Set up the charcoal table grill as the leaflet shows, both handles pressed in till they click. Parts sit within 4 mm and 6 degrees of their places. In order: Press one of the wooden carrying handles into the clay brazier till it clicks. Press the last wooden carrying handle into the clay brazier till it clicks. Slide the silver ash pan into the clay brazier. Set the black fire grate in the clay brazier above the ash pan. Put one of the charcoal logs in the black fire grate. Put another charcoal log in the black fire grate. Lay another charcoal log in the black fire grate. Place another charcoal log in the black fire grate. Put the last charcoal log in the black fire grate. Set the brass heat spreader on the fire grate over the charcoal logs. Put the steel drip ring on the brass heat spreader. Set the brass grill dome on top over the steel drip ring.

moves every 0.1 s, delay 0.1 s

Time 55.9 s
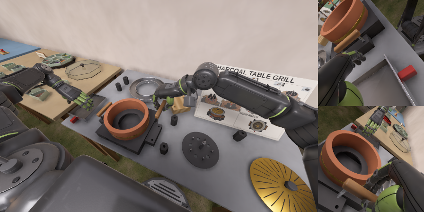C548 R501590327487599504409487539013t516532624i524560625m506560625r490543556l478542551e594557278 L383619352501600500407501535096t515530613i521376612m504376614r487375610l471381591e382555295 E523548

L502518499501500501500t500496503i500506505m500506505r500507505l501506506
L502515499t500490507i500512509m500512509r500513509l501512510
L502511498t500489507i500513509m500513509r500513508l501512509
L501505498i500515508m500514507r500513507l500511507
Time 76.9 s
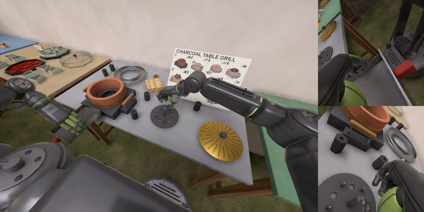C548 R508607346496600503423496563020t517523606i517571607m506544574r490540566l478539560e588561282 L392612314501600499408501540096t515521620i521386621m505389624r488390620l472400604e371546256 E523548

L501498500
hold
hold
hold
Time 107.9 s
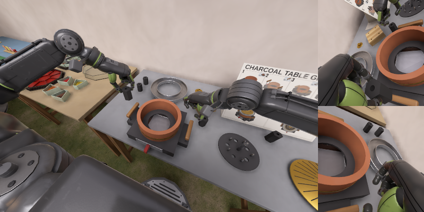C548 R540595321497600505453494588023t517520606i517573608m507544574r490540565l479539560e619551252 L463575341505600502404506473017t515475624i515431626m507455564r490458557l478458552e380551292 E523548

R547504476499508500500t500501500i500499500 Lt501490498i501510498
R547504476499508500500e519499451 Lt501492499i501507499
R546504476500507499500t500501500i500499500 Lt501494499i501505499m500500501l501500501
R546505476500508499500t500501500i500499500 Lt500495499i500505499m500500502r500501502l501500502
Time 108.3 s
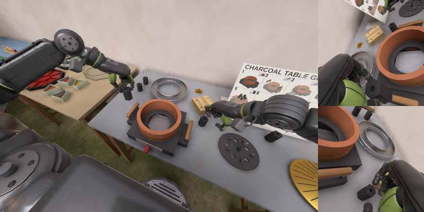C548 R561598311497600505464495593022t517522606i517572608m507544574r490540566l479539560e628552230 L463576341505600502404506473018t515476624i515431626m507455563r490457556l478459551e379551292 E523548

R546506476500508500500 Lt500496499i500504499m500501503r500501503l501501503
R546506478500508500500 Lt500497499i500503499m500501504r500502504l500501503
R543509478500507500500 Lm500501504r500501503l500501503
R538511481500507500500 Lm500500504r500501503
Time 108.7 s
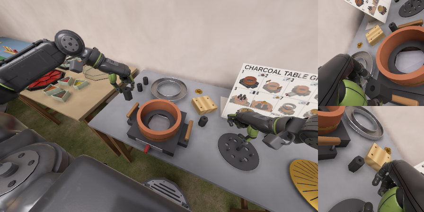C548 R582601300498600505476495597020t517522606i517571608m507544574r490540566l479539560e630554207 L463576341505600502404506473018t515476624i515430625m507456567r490459560l478460554e379551293 E523548

R527512487500505500500 Lt500492499i501508499m500500502r500500501
R515511492500503500500 Lt501488497i502512497m500499499r500500499l501500499
R506507497 Lt501483496i502517496m500500497r500500497l500499498
Lt501485496i502515496
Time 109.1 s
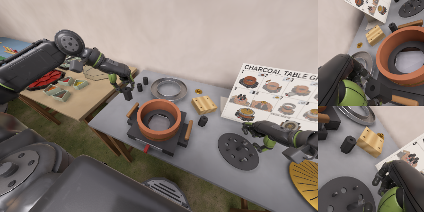C548 R592606295499600505482494598020t517522606i517571608m507544574r490540566l479539560e629555200 L463576341505600502404505473017t515475624i515431625m507456568r490459561l479460555e379551293 E523548

Lt501487497i502513497m500500497r500499497l500499498
Lt501489498i502511498m500500497l500499498
Lt501490498r500499498
Li501510498m500499498r499499498l500499498
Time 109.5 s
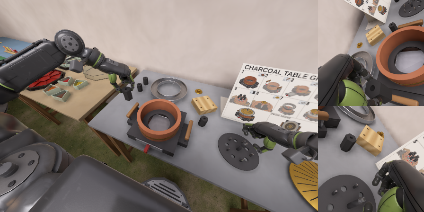C548 R592606295499600505482495598020t517522606i517571608m507544574r490540566l479539560e629555200 L463576341505600502404505473017t515475624i515431626m507456565r490458558l478458552e379551293 E523548

Lt501492498i501508498
R499499500 Lt500494499i500506499m500499500l501500500
Lt500496499i500505499m500500502r500500502l501501502
Lm500501503r500501503
Li501504499m500501503r500501503l501501502
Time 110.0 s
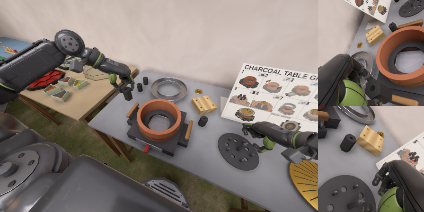C548 R592606295499600505482495598020t517522606i517571608m507544574r490540566l479539560e629555200 L463576341505600502404505473018t515476624i515431626m507455564r490458557l478458552e379551293 E523548

Lm500500503r500501502l500501502
R501503498 Lt501493499i501506499
R502510497 Lt501490498i501509498m499500500
R503517497 Lt501487497i501513497m500500498r500499498l501499498
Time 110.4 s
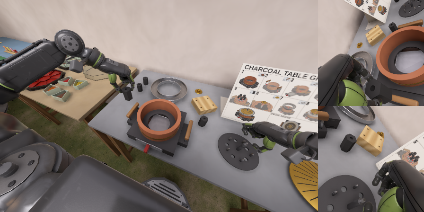C548 R592607295499600505482494598020t517522606i517571608m507544574r490540566l479539560e629555199 L463576341505600502404506473018t515476624i515431626m507456568r490459560l478460554e379551293 E523548

R503522497 Lm500500497
R502522498500501500500t501504500i501495500 Lt501489498i502512497m500500497r500499497
R501517499 Li502511497m500499498r500499498l500499498
R499511500i500495500 Lt501490498i502510498m500499498r500499498
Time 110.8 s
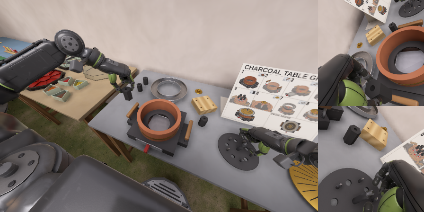C548 R593617294499600505483495598018t517524606i517569608m507544574r490540566l479539560e629557199 L463576341505600502404505473017t515475624i515431625m506456564r490458557l479459552e379551293 E523548

Rt500503500i500495500 Lt501491498i501509498
Ri500495500
Rt500498500i501495500
Rt500496500i501495500
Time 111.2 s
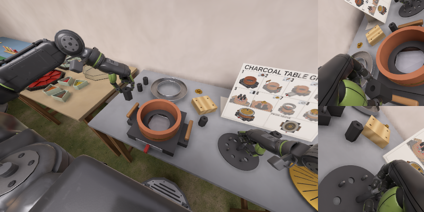C548 R593619294499600505483495598011t517528606i518563608m507544574r490540566l479539560e629557200 L463576341505600502404505473018t515476624i516431625m506455563r490457556l478458551e379551293 E523548

Ri501495500
Ri500495500
Ri500499500
Rt500507498i501495496m500500499r500500499l500500499
Rt501516495i503487491m500500497r500500497l500500497
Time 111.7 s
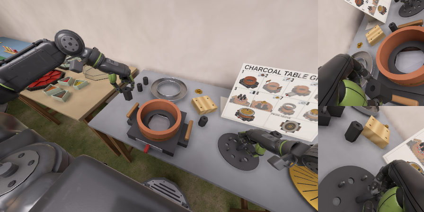C548 R593619295499600505483495598012t517524606i518558608m507544574r490540566l479539560e629557200 L463576341505600502404505473018t515476624i516431625m506455563r490457556l478458551e379551292 E523548

Rt502523490i504480485
Rt502520491i504481486m500500497r500500497
Rt503522489i505478485m500500497r500500497l501501498
Rt503522488i505477484m500500497l501501498
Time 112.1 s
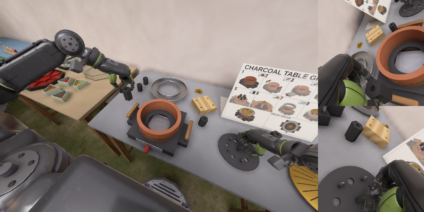C548 R593619295499600505483495598003t518532605i519556607m507544571r490540562l479539557e629557200 L463576341505600502404505473018t515476624i516431625m506455563r490457556l478458551e379551293 E523548

Rt503522487i505476482m500500497r500500497l501501498
Rt503522486m500500497r500500497l500500498
R501500499
R501499499t503521485i506475480m500500497r500501498l500500498
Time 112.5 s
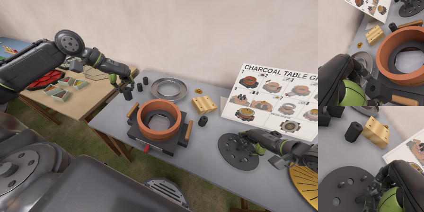C548 R593618295499600505483495598002t517533607i519557609m507544567r491540559l479540554e629557200 L463576341505600502404506473018t515476624i516431625m506455563r490457556l478458551e379551293 E523548

R501497499
R500495499m500500497l500501498
R500492500i506475479m500501498r499501499
R500489500
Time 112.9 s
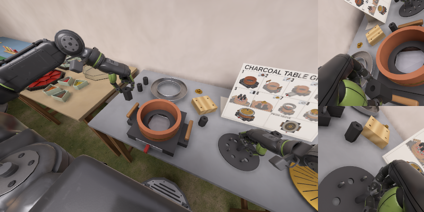C548 R593618294499600505483495598002t517533607i518556609m507544564r491541557l479541552e628557199 L463576341505600502404505473018t515476624i516431625m506455563r490457556l478458551e379551292 E523548

R499486500
R499488499r500501499l500501499
R499489499
hold
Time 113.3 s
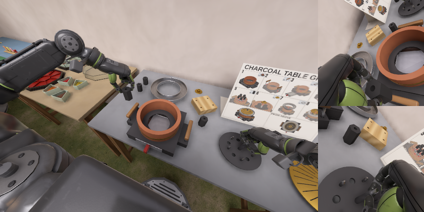C548 R593615294499600505483495598002t519534607i518556609m507545563r490542556l478542551e628556199 L463576341505600502404505473018t515476624i516431625m506455563r490457556l478458551e379551292 E523548

hold
hold
R499490499500499500500
R498483499
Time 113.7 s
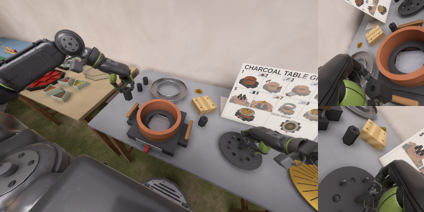C548 R593614294499600505483495598002t519534607i518556609m507545563r490542556l478542551e628556199 L463576341505600502404505473018t515476624i516431625m506455563r490457556l478458551e379551292 E523548

R494474500500497500500
R488468502499495500500e502493508
R478463507500493500500e503490519
R469463510500493500500e504491527
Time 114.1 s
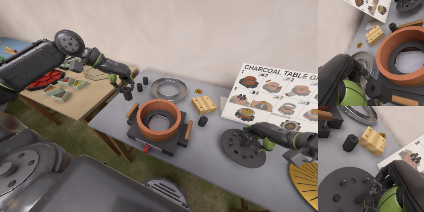C548 R590605295499600505478495598002t519534607i518556609m507545563r490542556l478542551e629555200 L463576341505600502404505473018t515476624i516431625m506455563r490457556l478458551e379551292 E523548

R461467512500492500500e502491536 Le500501500
R456471513499492500500e501490542
R454475514500492501500e497489546
R454479514500492501500
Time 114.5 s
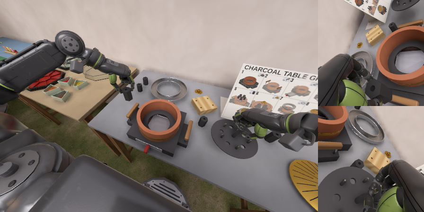C548 R574591301498600504467495594002t519534607i518556609m507545563r490542556l478542551e629550215 L463576341505600502404505473018t515476624i516431625m506455563r490457556l478458551e379551292 E523548

R454482515500492500500
R453484515500492500500
R452485515500492501500
R452487515500492501500e478488547
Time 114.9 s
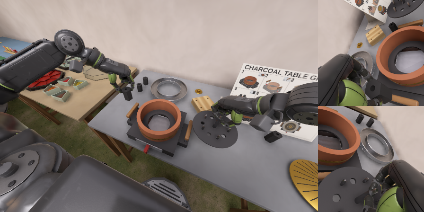C548 R551584309497600503454496589002t519534607i518556609m507545563r490542556l478542551e623545243 L463576341505600502404505473018t515476624i516431625m506455563r490457556l478458551e379551292 E523548

R452489516500492501500e475488545
R452491516500493501500e471492544
R452492515500493501500e469495541
R453493515501492501500t500521484i506475477r500501500e467495537
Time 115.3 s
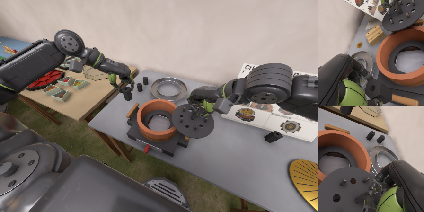C548 R529581317496600502444496583002t519534607i518556609m507545563r490542556l478542551e611542262 L463576341505600502404505473018t515476624i516431625m506455563r490457556l478458551e379551292 E523548

R453495515501492501500e466497534
R454498515500492501500e463498532
R460501512500493501500
R468502510500495501500
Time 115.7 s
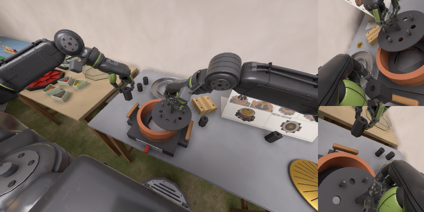C548 R508581324495600501434496575002t518534607i519557609m507545563r490543556l478542551e596541276 L463576341505600502404505473018t515476624i516431625m506455563r490457556l478458551e380551292 E523548

R479503506501496501500
R490503502
R497501500500499500500
hold
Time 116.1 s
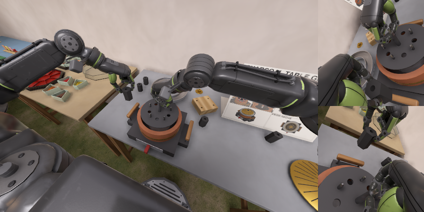C548 R499584327494600501431495572002t517534607i519557610m507545563r490543556l478542551e590543280 L463576341505600502404506473018t515476624i516431625m506455563r490457556l478458551e380551292 E523548

hold
hold
hold
R501496498
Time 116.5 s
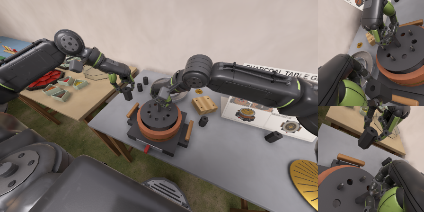C548 R499584327494600501430495571002t517534607i519557610m507545563r490543556l478542551e590543280 L463576341505600502404506473018t515476624i516431625m506455563r490457556l478458551e380551292 E523548

R502496497
hold
hold
hold
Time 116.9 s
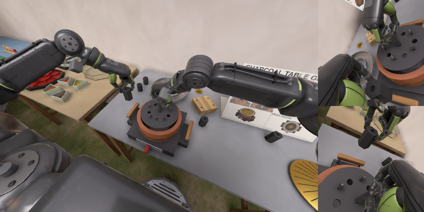C548 R499584327494600501430495572002t517534607i519557610m507545563r490543556l478542551e590543280 L463576341505600502404506473018t515476624i516431625m506455563r490457556l478458551e380551292 E523548

R500498499500505501500 Lt502490498
R501500499501510501500
R501501498501512500500
R501501498501511500500
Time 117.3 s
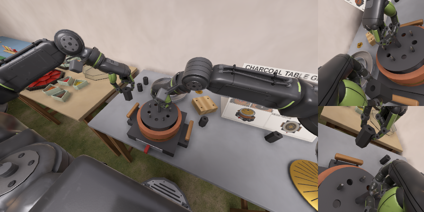C548 R500586327494600503438494578002t517534607i519557610m507545563r490543556l478542551e590542280 L463576341505600502404506473018t516476624i516431625m506455563r490457556l478458551e380551292 E523548

R501503499501507501500
R501505499
R501507498
R501508498
